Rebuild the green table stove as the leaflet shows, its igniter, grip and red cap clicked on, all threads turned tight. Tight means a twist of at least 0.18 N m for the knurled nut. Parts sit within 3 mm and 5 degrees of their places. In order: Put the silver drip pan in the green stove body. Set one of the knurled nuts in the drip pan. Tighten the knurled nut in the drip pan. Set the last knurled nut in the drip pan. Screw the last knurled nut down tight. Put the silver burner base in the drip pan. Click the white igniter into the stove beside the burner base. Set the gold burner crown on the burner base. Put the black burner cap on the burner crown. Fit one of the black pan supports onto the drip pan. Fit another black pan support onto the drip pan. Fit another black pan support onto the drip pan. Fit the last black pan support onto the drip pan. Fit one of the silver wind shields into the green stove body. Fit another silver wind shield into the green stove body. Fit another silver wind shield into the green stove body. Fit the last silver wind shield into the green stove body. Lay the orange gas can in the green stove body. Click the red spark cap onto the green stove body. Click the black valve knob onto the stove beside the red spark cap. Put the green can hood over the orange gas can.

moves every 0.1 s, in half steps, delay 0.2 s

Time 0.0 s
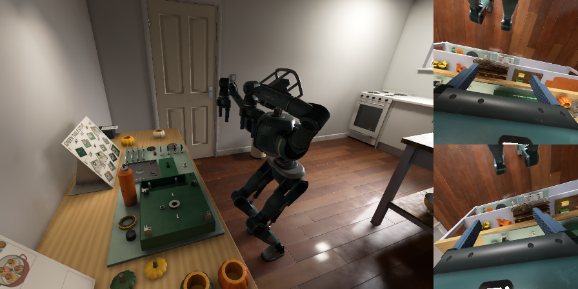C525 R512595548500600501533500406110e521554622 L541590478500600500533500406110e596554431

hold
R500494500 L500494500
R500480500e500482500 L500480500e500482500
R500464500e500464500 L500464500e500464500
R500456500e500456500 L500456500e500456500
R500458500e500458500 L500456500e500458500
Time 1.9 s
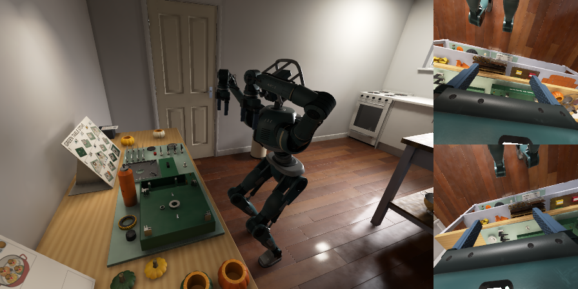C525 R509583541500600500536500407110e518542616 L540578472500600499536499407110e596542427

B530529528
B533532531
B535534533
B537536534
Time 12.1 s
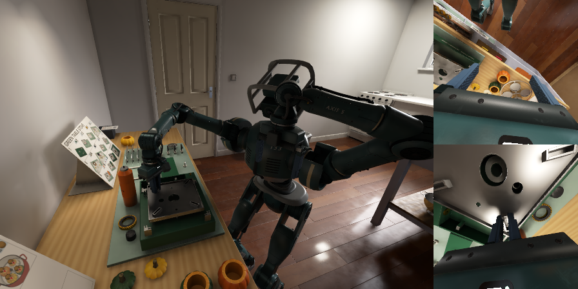C525 R445629406501600502459502409012e455567480 L548578374500600500569499427110e618542354

hold
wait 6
R501498502
hold
hold
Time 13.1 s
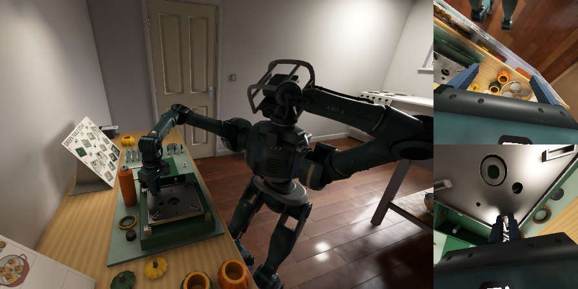C525 R445631405501600501459501409012e455568479 L548578374500600500569499427110e618542354

R503496501498500496500
hold
R502498499
R502504499497500497500
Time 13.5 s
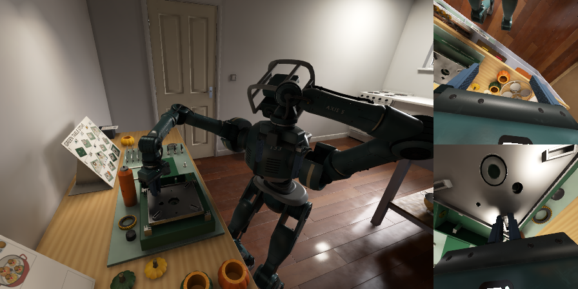C525 R445631406501600501459501409012e455568480 L548578374500600500569499427110e618542354

R503508501496500495500
R502508504
R501508502
R502508499
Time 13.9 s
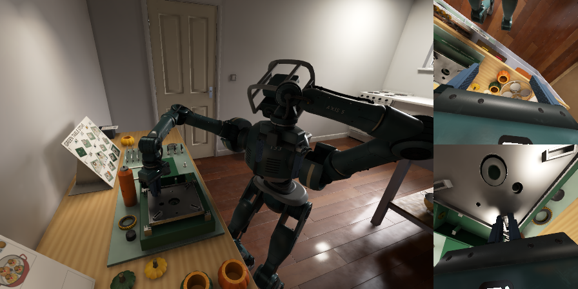C525 R445632406502600499459500409012e455569480 L548578374500600500569499427110e618542354

R502510499
R502510499
R500508500
R501508502
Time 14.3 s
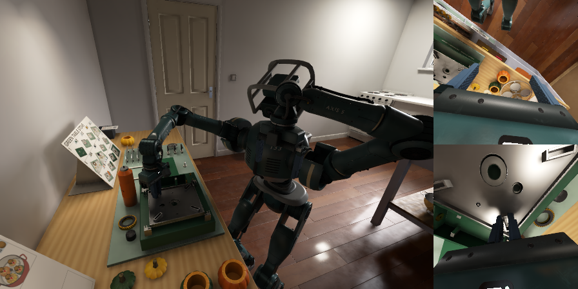C525 R445635406503600499459500409012e454570480 L548578374500600500569499427110e618542354

hold
R500500500
hold
hold
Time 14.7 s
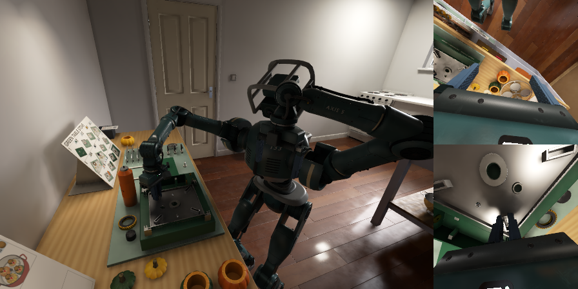C525 R445637406503600499459500409012e454571481 L548578374500600500569499427110e618542354

hold
hold
R500500500
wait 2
R502498499
hold
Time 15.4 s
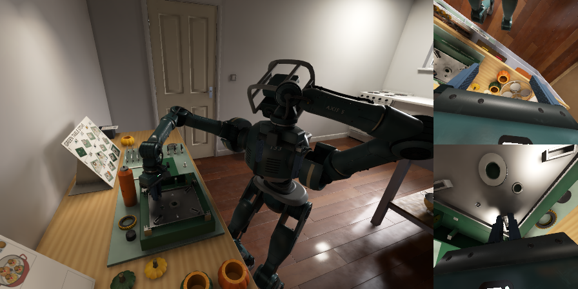C525 R445637406502600499459500409012e454571480 L548578374500600500569499427110e618542354

hold
R500500500500500500510
R500500500500500500509
hold
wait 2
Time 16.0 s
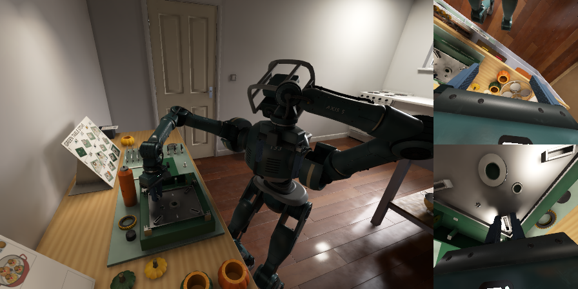C525 R445637406502600500459500409021e454571480 L548578374500600500569499427110e618542354

hold
R500490500
R501476502
R499466507
R494462516500500500519
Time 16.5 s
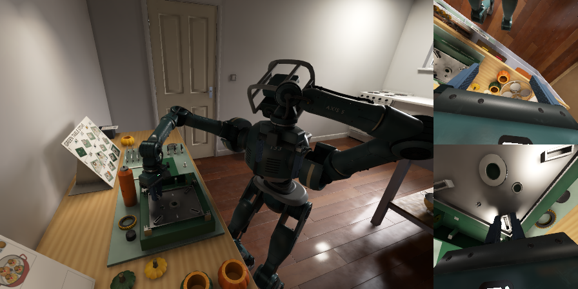C525 R445636406503600499459500409021e454571480 L548578374500600500569499427110e618542354

R485466533
R476474553e500488548
R470484573
R465490587
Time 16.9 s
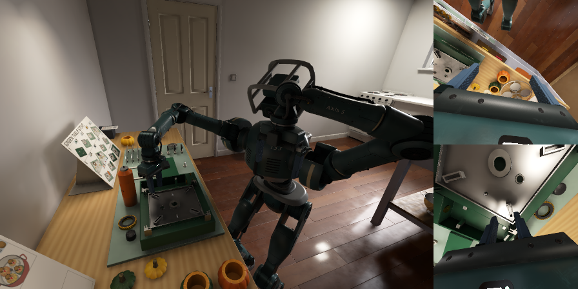C525 R444629410502600499459500409035e454568485 L548578374500600500569500427110e618542354

R460498595503500501500
R459506598
R462518590
R465532582e508526567
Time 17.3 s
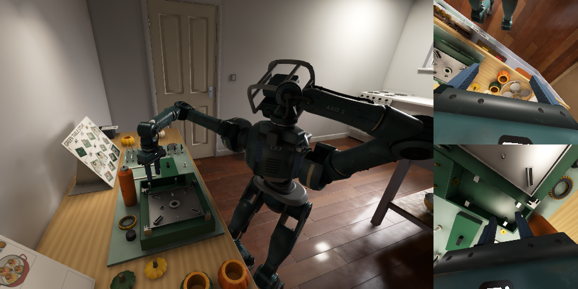C525 R435626431502600500460500409040e454570501 L548578374500600500569500427110e618542354

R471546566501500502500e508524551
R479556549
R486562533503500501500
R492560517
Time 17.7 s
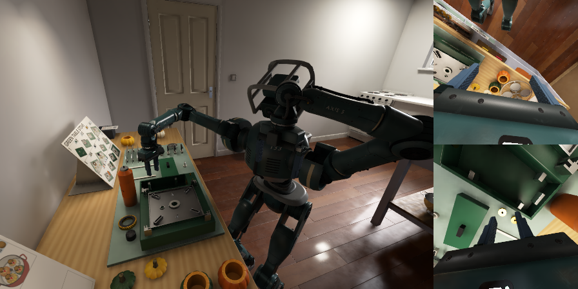C525 R428633446501600500459500409040e456576516 L548578375500600500569500427110e618542354

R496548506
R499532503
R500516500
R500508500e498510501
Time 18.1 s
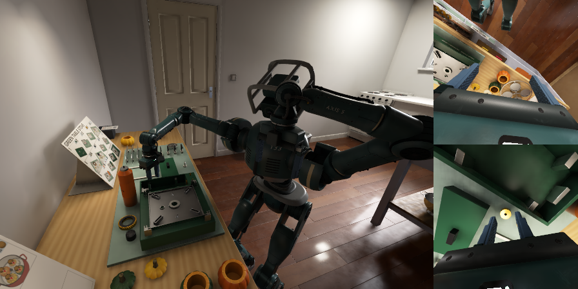C525 R426646451501600501459501409040e455581519 L548578374500600500569500427110e618542354

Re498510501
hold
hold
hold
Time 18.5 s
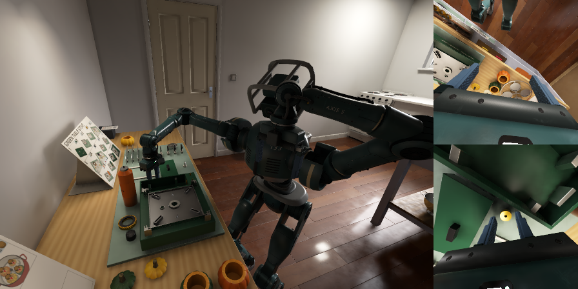C525 R426648451501600501459501409040e455582519 L548578374500600500569499427110e618542354

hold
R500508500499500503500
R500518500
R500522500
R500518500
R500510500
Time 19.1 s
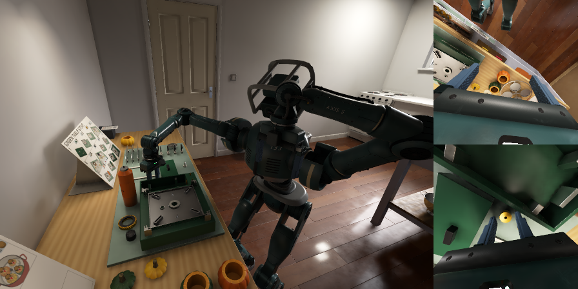C525 R426650451500600500459500409040e455583519 L548578374500600500569499427110e618542354

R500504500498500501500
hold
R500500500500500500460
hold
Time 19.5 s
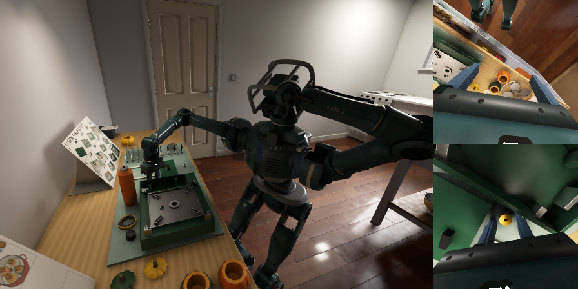C525 R426652451499600500459499409040e455584520 L548578374500600500569499427110e618542354

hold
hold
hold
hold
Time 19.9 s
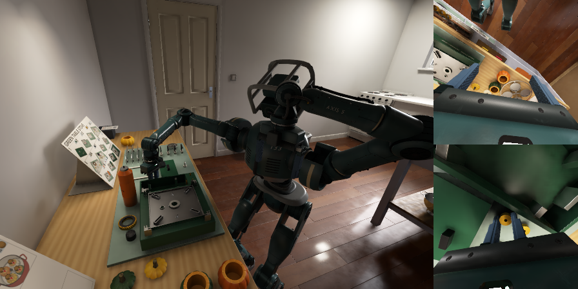C525 R426652451500600500459500409024e455584519 L548578374500600500569499427110e618542354

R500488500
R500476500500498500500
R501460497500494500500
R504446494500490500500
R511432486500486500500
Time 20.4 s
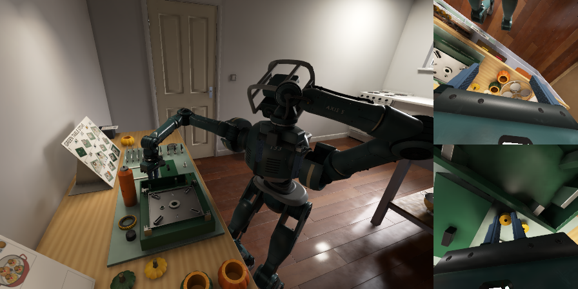C525 R426650451499600500460500408023e455583520 L548578374500600500569499427110e618542354

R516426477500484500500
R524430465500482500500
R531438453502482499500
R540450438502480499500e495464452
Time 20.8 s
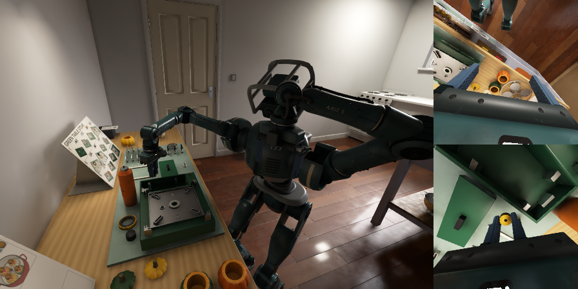C525 R428636448499600499469499405023e455580519 L548578374500600500569499427110e618542354

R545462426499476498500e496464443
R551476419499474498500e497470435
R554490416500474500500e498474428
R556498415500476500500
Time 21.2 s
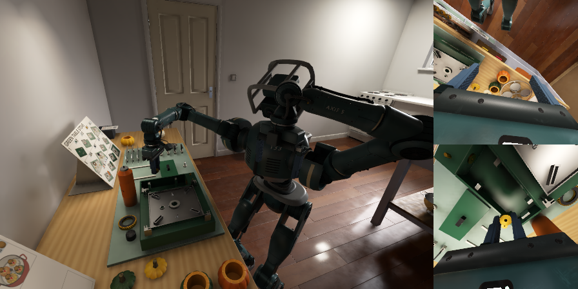C525 R437624435500600500485500401023e454572508 L548578374500600500569499427110e618542354

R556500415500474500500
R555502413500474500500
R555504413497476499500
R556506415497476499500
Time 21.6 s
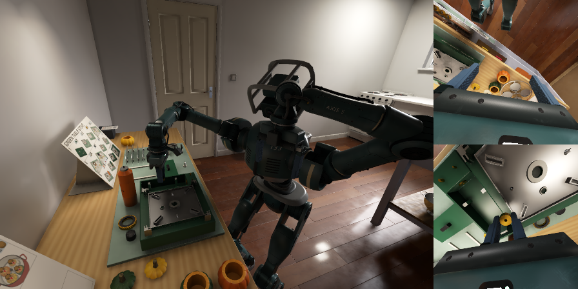C525 R447623418500600501502501400023e454568491 L548578374500600500569499427110e618542354

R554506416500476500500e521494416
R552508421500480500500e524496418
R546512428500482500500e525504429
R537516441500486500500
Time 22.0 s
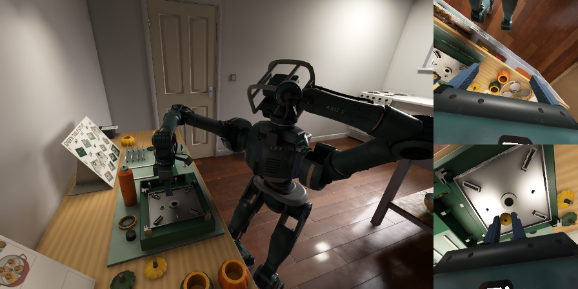C525 R461624397501600501524500403023e457567472 L548578375500600500569499427110e618542354

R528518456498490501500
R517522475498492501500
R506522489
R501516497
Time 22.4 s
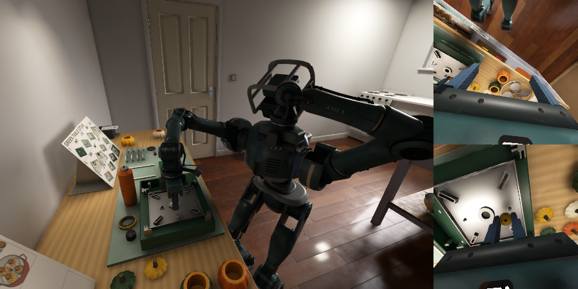C525 R470628384500600501534501406023e462569458 L548578374500600500569499427110e618542354

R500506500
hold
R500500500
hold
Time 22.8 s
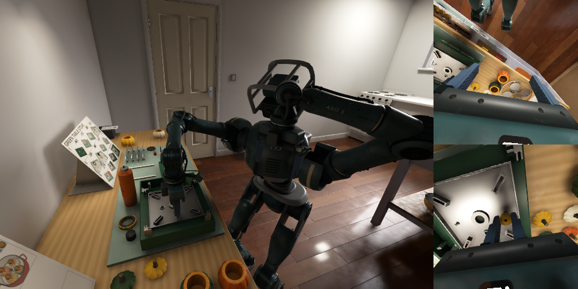C525 R471631382500600500536500407023e462570457 L548578374500600500569499427110e618542354

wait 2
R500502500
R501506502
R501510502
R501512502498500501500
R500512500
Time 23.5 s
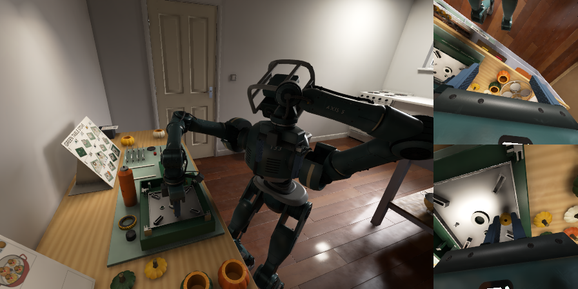C525 R471632382500600500536500407023e462571457 L548578374500600500569499427110e618542354

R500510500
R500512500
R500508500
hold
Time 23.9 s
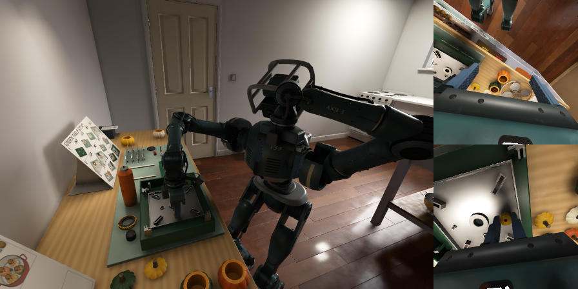C525 R471634382500600499536500407023e461572457 L548578374500600500569499427110e618542354

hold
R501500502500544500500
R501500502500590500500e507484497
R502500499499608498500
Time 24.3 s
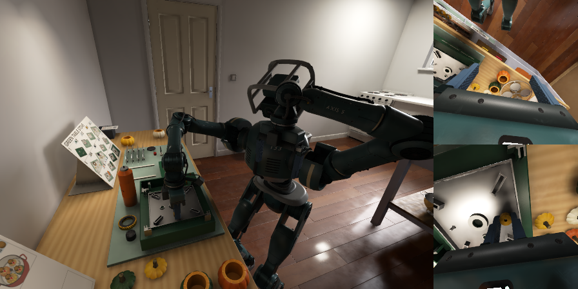C525 R471635382500600499532499405023e461572457 L548578374500600500569499427110e618542354

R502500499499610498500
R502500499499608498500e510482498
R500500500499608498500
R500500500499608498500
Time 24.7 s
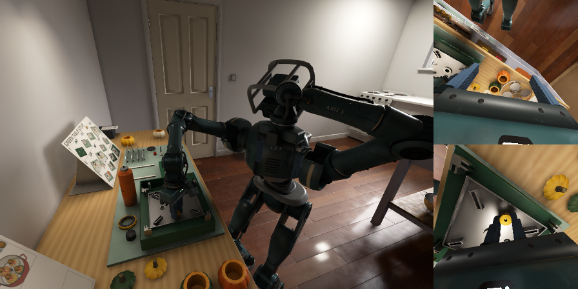C525 R471635382500600500462500407023e463569457 L548578375500600500569499427110e618542354

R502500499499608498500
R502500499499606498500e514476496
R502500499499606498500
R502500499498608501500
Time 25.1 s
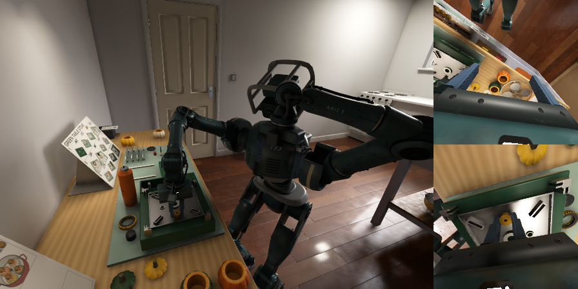C525 R471635382500600500403500475023e465565456 L548578375500600500569499427110e618542354

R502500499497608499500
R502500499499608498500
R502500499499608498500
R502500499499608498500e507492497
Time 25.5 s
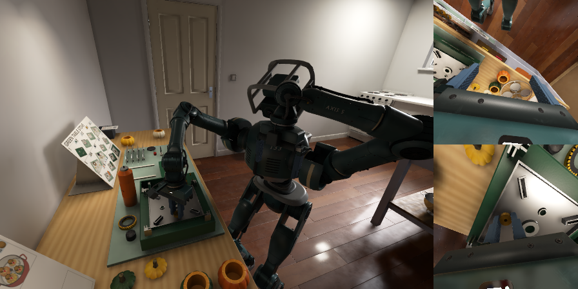C525 R471635382500600500416500554023e468560455 L548578375500600500569499427110e618542354

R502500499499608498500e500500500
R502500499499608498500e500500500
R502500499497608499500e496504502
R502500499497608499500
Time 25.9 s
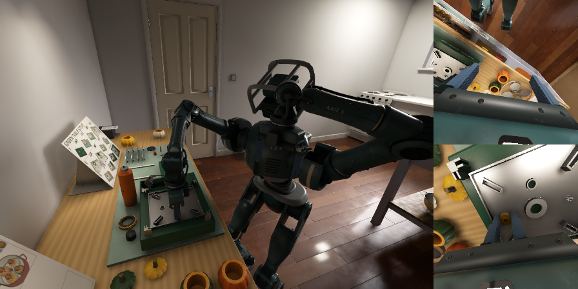C525 R471635382500600500472500596023e470558455 L548578374500600500569499427110e618542354

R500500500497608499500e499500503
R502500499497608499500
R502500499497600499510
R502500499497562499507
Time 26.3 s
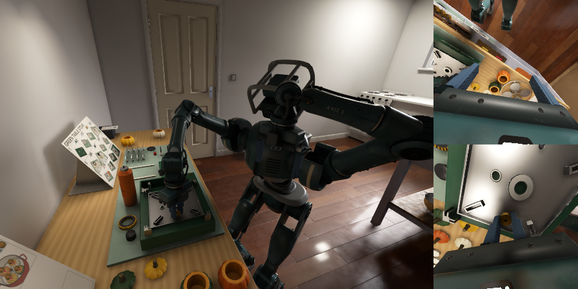C525 R471635382500600501552500585023e470558454 L548578374500600500569499427110e618542354

R498500501500522500500
R498500501
R500500500500492500500
R500496500500452500500
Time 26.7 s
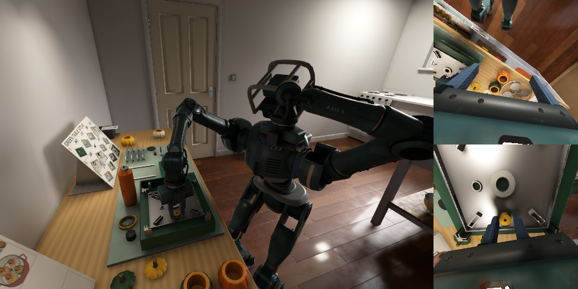C525 R471636382500600500586500551030e472556454 L548578374500600500569499427110e618542354

R498494501500408500500
R498496501500390500500
R500500500501388502500
R500500500501388502500
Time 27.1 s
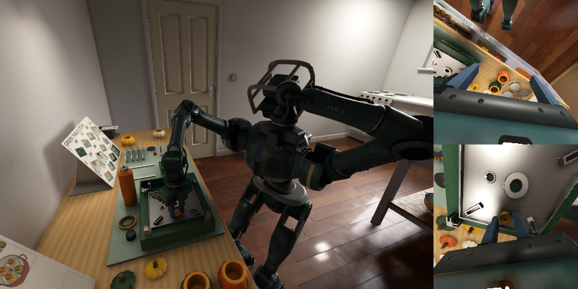C525 R471635382500600500554500584030e470558455 L548578374500600500569499427110e618542354

R500500500501388502500
R500500500500388500500
R500500500500388500500
R500500500501388502500
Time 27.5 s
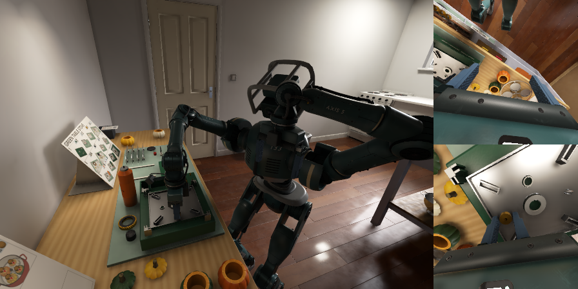C525 R471635382500600500471500596030e466563456 L548578374500600500569499427110e618542354

R500502500501388502500e493514499
R500502500500388500500
R500500500500388500500
R498500501501386502500
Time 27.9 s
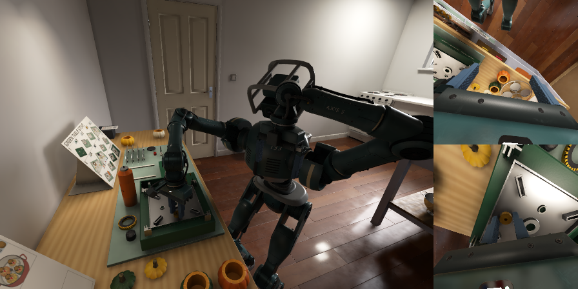C525 R471635382500600500409500541030e463568457 L548578374500600500569500427110e618542354

R500500500501388502500
R502500499502388499500e497510499
R500500500502388499500
R500500500501388502500
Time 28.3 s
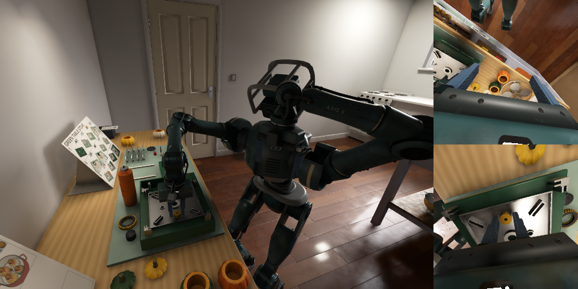C525 R471634382500600500410500457030e461572457 L548578374500600500569499427110e618542354

R500502500501388502500
R500502500500388500500
R500500500500388500500
R500500500501388502500e498506501
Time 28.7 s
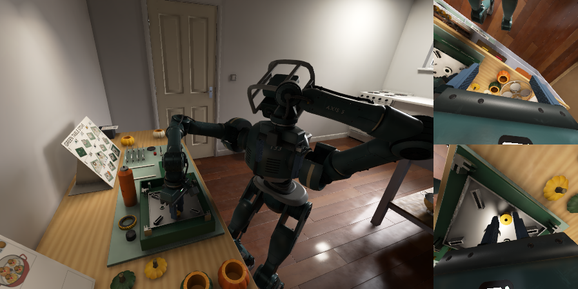C525 R471635382500600500474500403030e460575457 L548578374500600500569499427110e618542354

R500500500501386502500
R500500500502386499500
R500502500502388499500
R500504500501388502500
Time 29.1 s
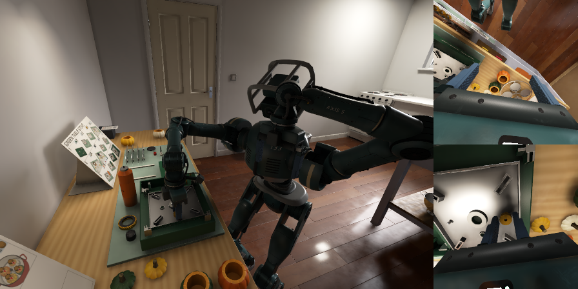C525 R471635382500600500556500417030e459577457 L548578374500600500569499427110e618542354

R500504500501396502470
R501504502500436500500
R500502500500476500500
hold
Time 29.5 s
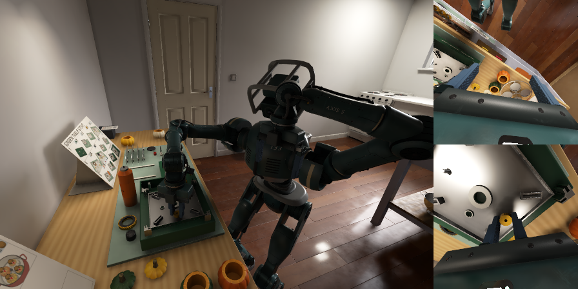C525 R471635382500600500598500481025e459581457 L548578374500600500569499427110e618542354

hold
hold
R500502500500548500500e502492499
R500502500499596498500
R500502500499612498500
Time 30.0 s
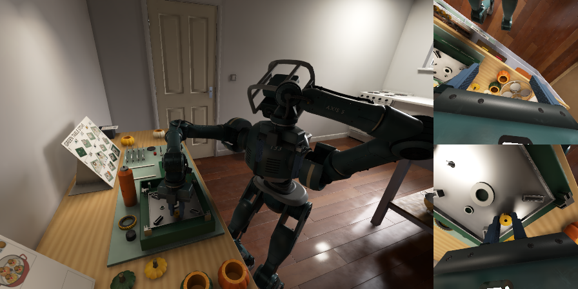C525 R471635382500600500599500486025e459581457 L548578374500600500569499427110e618542354

R500502500499612498500e503488501
R500502500499612498500
R500502500500612500500
R500502500500612500500
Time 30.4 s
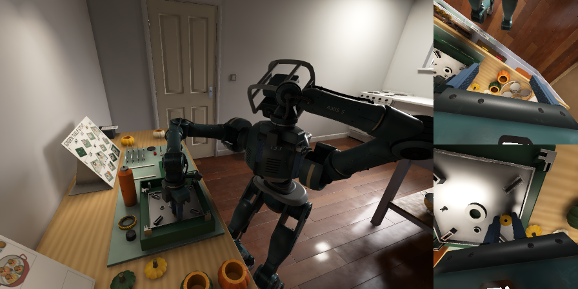C525 R471635382500600500560500420025e459578457 L548578374500600500569499427110e618542354

R500502500497612499500e503484503
R500502500497612499500
R500502500500612500500
R500502500500614500500
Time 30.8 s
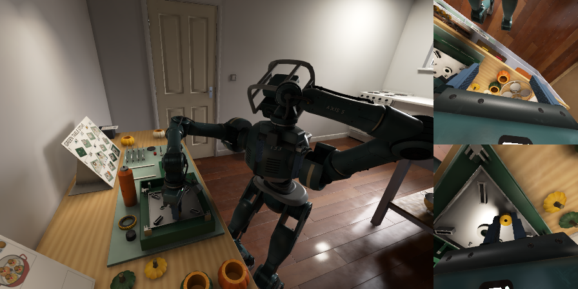C525 R471635382500600500479500402025e460576457 L548578374500600500569499427110e618542354

R501502502500612500500
R501502502500610500500e505482502
R501502502499612498500
R501502502499612498500
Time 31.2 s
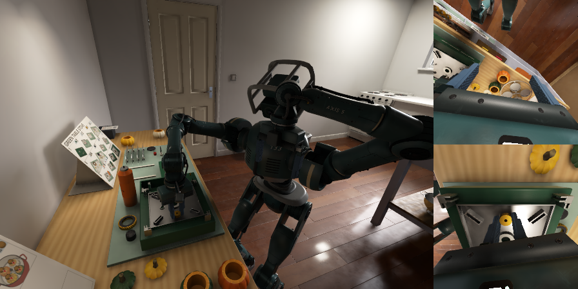C525 R471635382500600500412500452025e461573457 L548578374500600500569499427110e618542354

R501502502500612500500
R501502502500612500500e510480498
R501502502499612498500
R503502501499612498500
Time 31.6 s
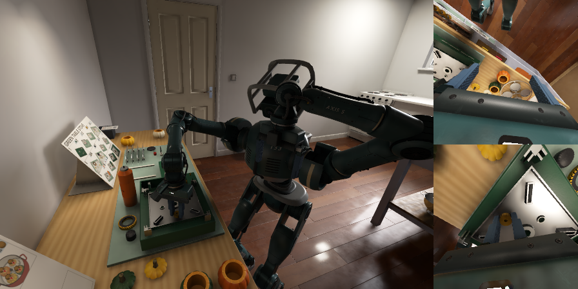C525 R471635382500600500406500535024e462569457 L548578374500600500569499427110e618542354

R503502501499612498500
R503500501499612498500e514478496
R503500501499612498500
R502500499499612498500
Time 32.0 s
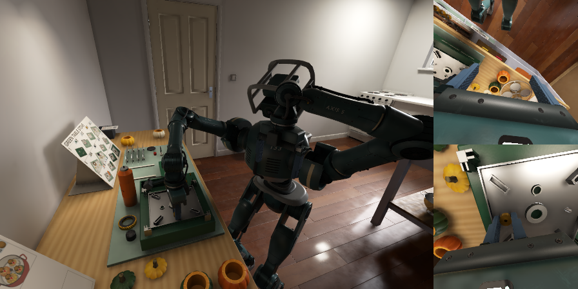C525 R471636382500600500466500594024e464565456 L548578374500600500569499427110e618542354

R502500499499612498500
R502500499499612498500
R502500499500604500510
R502500499500564500506
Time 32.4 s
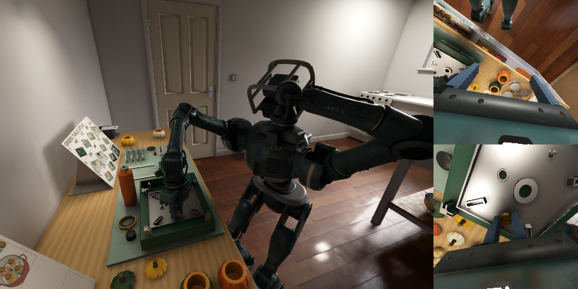C525 R471636383500600500549500587024e468561455 L548578375500600500569499427110e618542354

hold
hold
R500498500498492501500
R500496500500452500500e497502503
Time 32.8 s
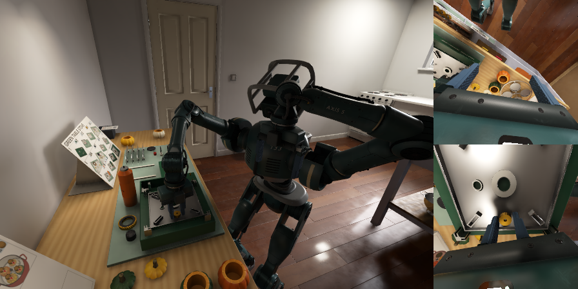C525 R471636382500600500585500553030e470558454 L548578374500600500569499427110e618542354

R500494500500410500500
R500496500501392502500
R500500500501388502500
R500500500501388502500
